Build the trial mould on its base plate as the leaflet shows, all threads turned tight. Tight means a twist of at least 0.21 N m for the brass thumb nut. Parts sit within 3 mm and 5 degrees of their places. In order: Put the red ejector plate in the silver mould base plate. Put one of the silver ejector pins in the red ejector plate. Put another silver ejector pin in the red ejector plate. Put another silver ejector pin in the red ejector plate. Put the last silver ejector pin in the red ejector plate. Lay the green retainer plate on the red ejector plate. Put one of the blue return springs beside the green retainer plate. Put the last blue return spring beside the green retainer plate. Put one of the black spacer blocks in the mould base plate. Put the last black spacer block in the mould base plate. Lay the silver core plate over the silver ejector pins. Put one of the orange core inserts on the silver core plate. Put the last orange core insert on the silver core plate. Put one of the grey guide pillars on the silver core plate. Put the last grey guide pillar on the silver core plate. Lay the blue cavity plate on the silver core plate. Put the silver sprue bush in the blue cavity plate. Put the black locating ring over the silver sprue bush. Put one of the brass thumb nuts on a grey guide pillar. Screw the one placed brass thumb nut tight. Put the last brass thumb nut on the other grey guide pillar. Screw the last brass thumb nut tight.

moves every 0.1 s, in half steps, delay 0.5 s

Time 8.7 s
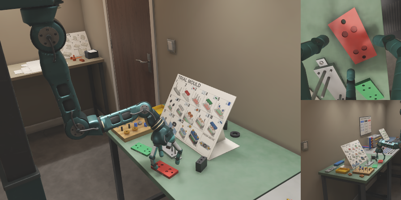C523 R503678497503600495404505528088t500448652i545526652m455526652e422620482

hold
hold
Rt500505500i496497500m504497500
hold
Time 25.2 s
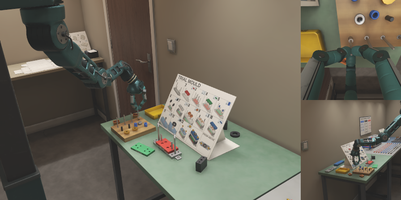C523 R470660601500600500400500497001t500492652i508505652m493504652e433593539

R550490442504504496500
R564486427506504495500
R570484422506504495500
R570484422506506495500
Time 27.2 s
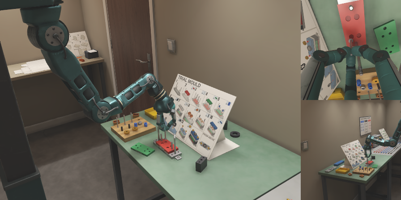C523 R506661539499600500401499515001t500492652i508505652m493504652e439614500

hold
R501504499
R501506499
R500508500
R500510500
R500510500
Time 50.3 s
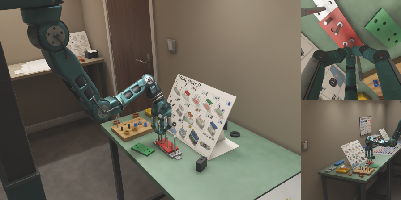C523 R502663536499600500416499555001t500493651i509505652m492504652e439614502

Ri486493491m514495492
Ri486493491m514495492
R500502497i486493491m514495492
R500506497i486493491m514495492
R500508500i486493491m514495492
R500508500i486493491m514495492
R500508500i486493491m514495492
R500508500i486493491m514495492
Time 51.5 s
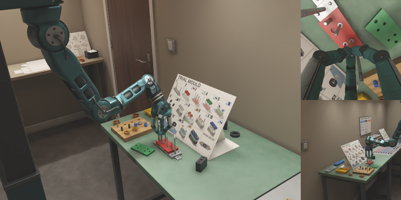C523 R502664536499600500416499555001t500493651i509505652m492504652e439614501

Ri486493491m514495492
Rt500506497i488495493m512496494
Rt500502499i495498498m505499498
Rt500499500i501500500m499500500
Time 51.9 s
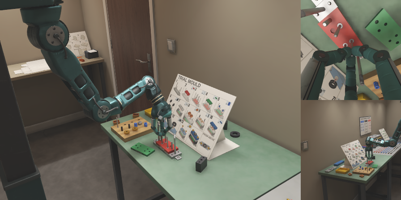C523 R502665536499600500416499555001t500493651i509505652m492504652e439614501

Rt500499500
Rt500498500i501501500m499501500
Rt500498500i502501500m498501500
R500502500t500497500i502501500m497501500
hold
Rt500497500
Rm499501500
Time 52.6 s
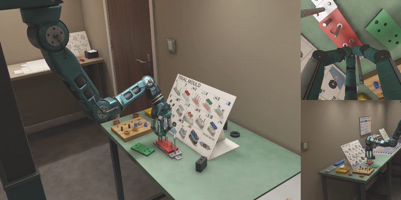C523 R502665536499600500416499555004t500491652i510506652m491505652e439614501

R500498500t500498500
R500484500t500498501
R500464500
R498444504
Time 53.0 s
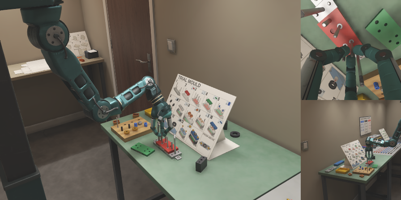C523 R502665536499600500416499555010t500487652i512507652m488507652e439614501

R493434507500498500500t500497500i503502500m497502500
R479442516500494500500
R463460528500490500500
R445482544500484500500
R432500555500480500500
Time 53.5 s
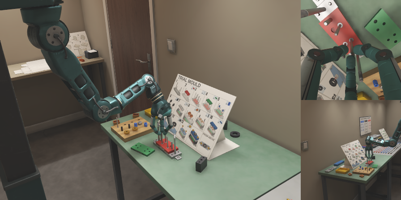C523 R502660536499600500416499555012t500485652i512507652m488507652e439613502

R423510561500478500500
R420512563501476501500
R420512563501476501500
R421512562500476500500
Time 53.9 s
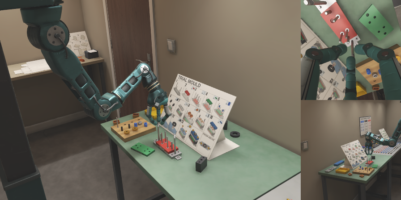C523 R494649542500600500413500548018t500482652i515509652m485509652e437613504

R421512562500476500500
R421512565501476501500
R421512565501476501500
R423512563500478500500
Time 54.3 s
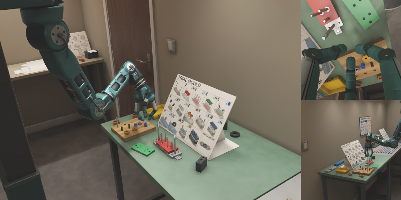C523 R479651554500600500406500535019t500482652i515509652m485509652e430614507

R423510561500478500500
R427510557501478501500
R445508544501484501500
R466506528501490501500
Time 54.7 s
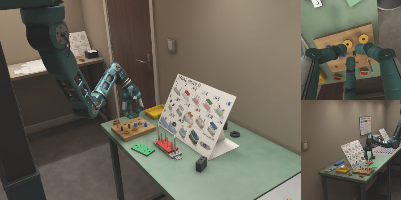C523 R462654568500600500401500517019t500482652i515509652m485509652e424614511

R484502515
hold
hold
hold
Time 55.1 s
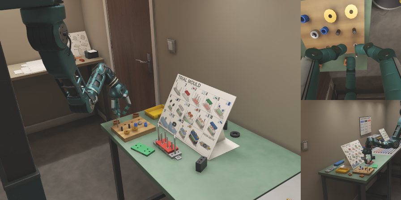C523 R446656581500600500400500501019t500482652i515509652m485509652e419611517

hold
R500508500
R500516500
R500522497497498500500
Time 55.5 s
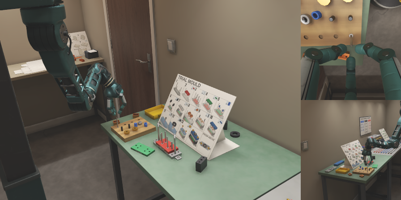C523 R443657584500600500400500498019t500482652i515509652m485509652e419611518

R500524497
R500524500
R500522500
R500514500
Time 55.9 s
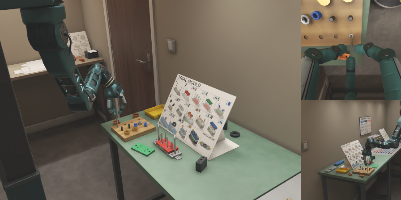C523 R443658584500600500400500498019t500482652i515509652m485509652e419611518

R500508500
hold
hold
R500500500t500503500i498499500m502499500
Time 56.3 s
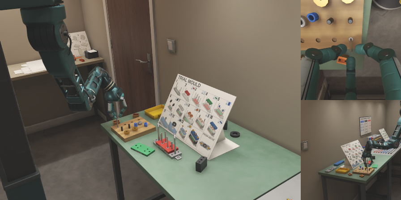C523 R443663583500600499400500497019t500482652i515509652m485509652e418611518

Rt500505500i496498500m504498500
Rt500505500
Rt500505500i496498500m504498500
Rt500505500i496498500m504498500
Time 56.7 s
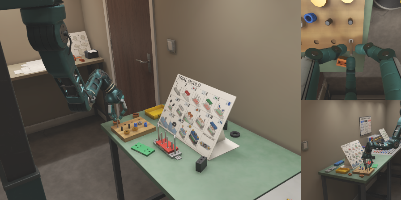C523 R443665583500600499400500497019t500483652i515509652m485509652e418611518

Rt500505500i496498500m504498500
Rt500505500i496498500m504498500
Rt500501500i499500500m501500500
Rt500504497i494497496m506497496
Rt500508495i489494493m511494493
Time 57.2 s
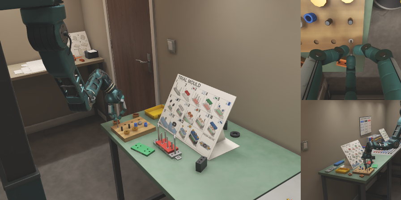C523 R443665583500600499400500497008t500489652i511506652m489506652e418611518

Rt500511494i486492491m514492491
R500496500t500510495
R500490500t500509495
R500482500
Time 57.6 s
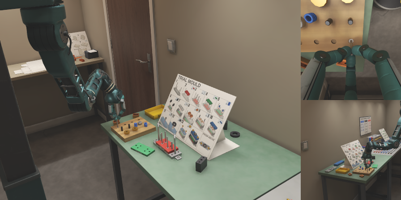C523 R443665583500600499400500497003t500492653i509505653m491505653e418611518

R500478500
R500482500
R500488500
R500492500
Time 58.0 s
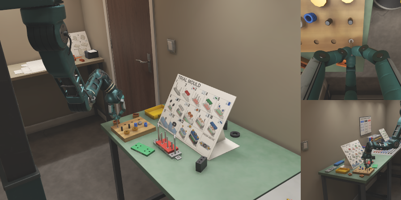C523 R443664583500600499400500497001t500493652i508505652m492505652e418611518

hold
hold
hold
R507486493
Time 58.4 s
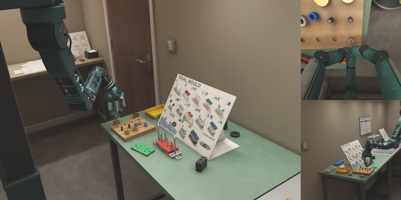C523 R443660583500600499400500497001t500493652i508505652m492505652e418611518

R521470484
R546470464501498501500
R568478447501494501500
R579482438500494500500
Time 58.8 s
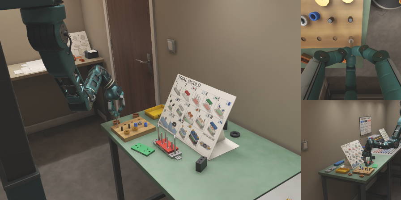C523 R443660583500600499400500497001t500493652i508505652m492505652e418611518

R582482435500494500500
R582482435500494500500
R582484438499494499500
R580484440499494499500
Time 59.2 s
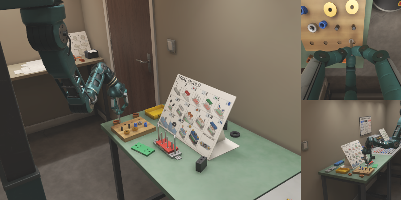C523 R452654576499600500400499495001t500493652i508505652m492505652e422613513

R579482438500496500500
R580482437500496500500
R580484437500494500500
R582484438500494500500
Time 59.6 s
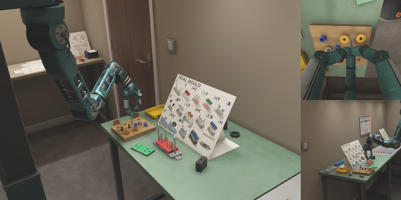C523 R472650561499600500401499490001t500493652i508505652m492505652e426616505

R582482438500494500500
R580482440
R576488441499496499500
R564502448499494499500
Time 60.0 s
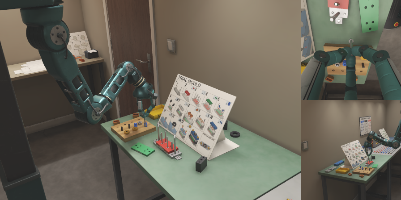C523 R487646548499600500401499486001t500493652i508505652m492505652e432616500

R550516460
R531538475500498500500
R515556490
R504566496
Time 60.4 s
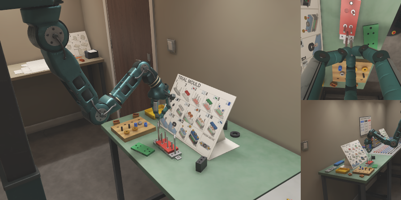C523 R506643533498600500402498482001t500493652i508505652m492505652e440615497

R500566500i486494492m514494492
R500550500i486494492m514494492
R499532501i486494492m514494492
R500516500i486494492m514494492
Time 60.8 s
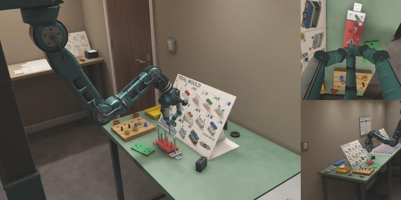C523 R512651529498600500402498481001t500493652i508505652m492505652e442614495

Ri486494492m514494492
Ri486494492m514494492
Ri486494492m514494492
Ri486494492m514494492
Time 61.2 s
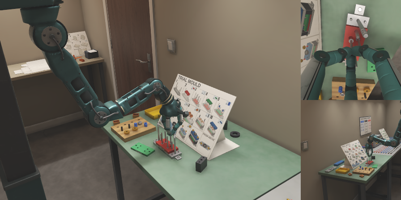C523 R512662529498600499402498481001t500493652i508505652m492505652e439615493

R500500500i486494492m514494492
R501502499i486494492m514494492
R501506499i486494492m514494492
R500508500i486494492m514494492
R500510500i486494492m514494492
R500510500t500508496i486494492m514494492
Ri486494492m514494492
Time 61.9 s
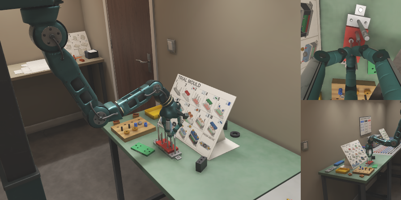C523 R512663529498600500402498481001t500493652i508505652m492505652e439616493

Ri486494492m514494492
Ri486494492m514494492
Ri486494492m514494492
Rt500506497i489496494m511496494
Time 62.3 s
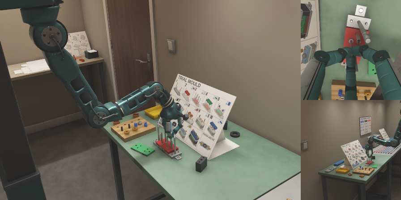C523 R512664529498600500402498481001t500493652i508505652m492505652e439616493

Rt500502499i496498498m504498498
Rt500499500i501500500m499500500
Rt500499500i501501500m499501500
Rt500498500i502501500m499501500
R500502500t500498500i502501500m498501500
Rt500496500i503502500m497502500
Rt500496500i502501500
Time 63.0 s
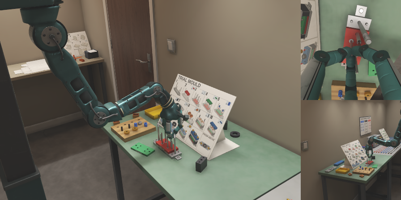C523 R512664528499600500402498481003t500492652i509505652m491505652e439616493

Rt500496500m499501500
hold
R500498500
R497484500
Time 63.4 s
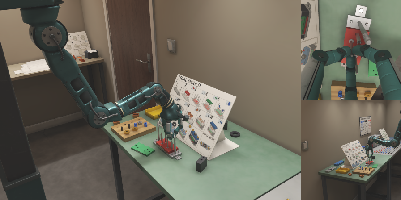C523 R512665528498600500402498481007t500490652i511506652m489506652e439616493

R496472498500502500500t500497500i503502500m497502500
R486474496500504500500t500491500i508504500m492504500
R478480493500506500500t500486500i512507500m488507500
R474486491500508500500t500483500i515509500m485508500
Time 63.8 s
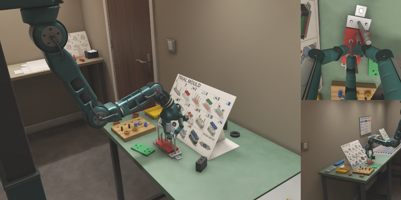C523 R512665528498600500402498481012t500486652i512507652m487507652e439616493

R471490491500508500500t500483500i516509500m484509500
R472492493500508500500t500483500i516509500m484509500
R474494491500510500500t500482500i516509500m484509500
R474492491500510500500t500483500i516509500m484509500
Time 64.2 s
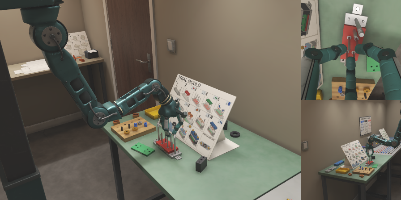C523 R509660528499600500401499483028t500477652i519511652m481511652e437616492

R471492491500508500500
R471492491500508500500
R471494491500508500500
R473494494499508501500
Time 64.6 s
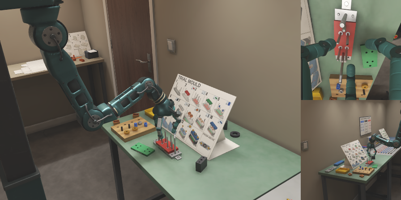C523 R503657526499600500400499491077t500452652i540523652m460523652e432618490

R475498499499508501500
R477504502500508500500
R478508506500508500500
R480512510500508500500
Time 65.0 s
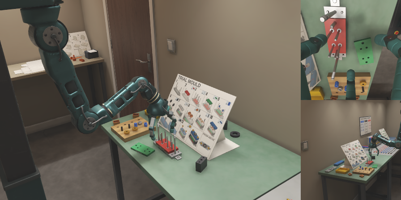C523 R497656524500600500400500496095t500444652i548528652m452528652e428619488

R482516516500508500500
R482520516500508500500
R482520516500506500500
R483518517500506500500
